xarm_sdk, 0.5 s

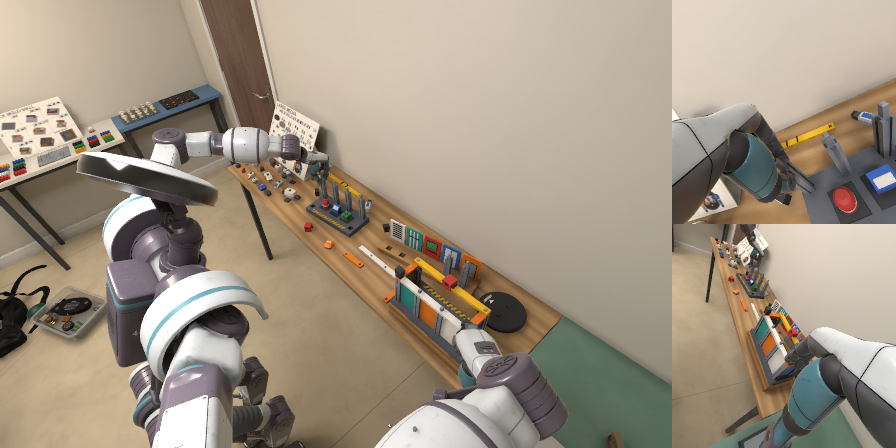R 430 -568 344, 0 0 -100, 71 70 0, 119, tips 21 -14 152, 30 130 154, 6 130 154. L 774 438 135, 3 0 -100, -98 -18 -3, 5, tips 22 -39 153, 24 -73 155, 9 -55 81. Camera 104 -689 1065, 39 62 -68, 78 -61 -11
right.set_servo_cartesian([430.0, -568.2, 343.8, 180.0, 0.2, 134.8])
right.set_gripper_position(850)
right.move_thumb(21.4, -13.7, 151.9)
right.move_index(29.9, 129.7, 153.6)
right.move_middle(5.8, 130.3, 154.5)
left.set_servo_cartesian([774.2, 438.3, 134.9, -178.2, -0.5, -79.8])
left.set_gripper_position(37)
left.move_thumb(21.8, -38.6, 153.3)
left.move_index(23.9, -73.4, 155.1)
left.move_middle(9.0, -55.0, 81.5)

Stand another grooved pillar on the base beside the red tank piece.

right.set_servo_cartesian([430.3, -568.1, 343.8, 180.0, 0.2, 134.8])
right.move_thumb(21.2, -13.5, 151.9)
right.move_index(30.0, 129.5, 153.6)
right.move_middle(5.7, 130.2, 154.5)
left.set_servo_cartesian([774.2, 438.1, 133.5, -178.2, -0.5, -79.9])
left.set_gripper_position(67)
left.move_thumb(21.6, -35.1, 153.3)
left.move_index(23.3, -76.8, 155.5)
left.move_middle(8.9, -55.0, 81.2)
